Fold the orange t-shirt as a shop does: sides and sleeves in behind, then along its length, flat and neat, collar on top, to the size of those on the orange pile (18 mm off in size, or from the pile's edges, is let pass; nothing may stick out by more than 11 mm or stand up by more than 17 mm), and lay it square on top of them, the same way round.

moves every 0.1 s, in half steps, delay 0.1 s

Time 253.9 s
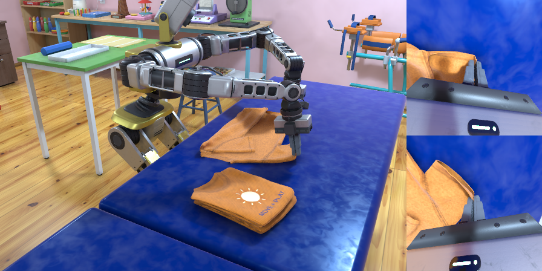C525 R578646525518598491587480455003e497583520 L590649615500600500591500458004e569582683

R491468504501500504500 L498494501500498500500
R487462506503500505500 L498492501500498500500
R486462508505500507500e494472499 L497492502500498500500
R484460509502500506500e494470499 L494490502499498498500
R481462511502500506500 L495490503499498498500
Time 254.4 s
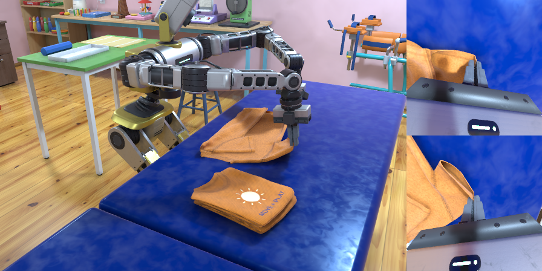C525 R575637526513599494588485454003e496577520 L589647615500600500591500459004e569581684

R476462512503502505500 L495490503
R472462512503502505500 L492490503499500498500
R469464515502500506500 L491490504
R467468516502500506500 L490490507499500498500
R467472516503500505500 L489490505499500498500
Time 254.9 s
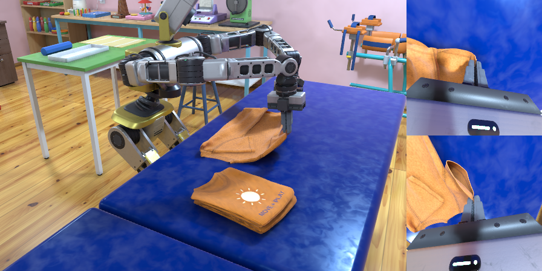C525 R568627530509600495588490454003e492572517 L587644616502600499592498460004e568580686

R466476517503500505500 L489490505499500496500
R464480518 L489492505498500494500
R464484518 L487494506497500492500
R461488521 L487494506495500493500
R459488522 L487494506495498493500
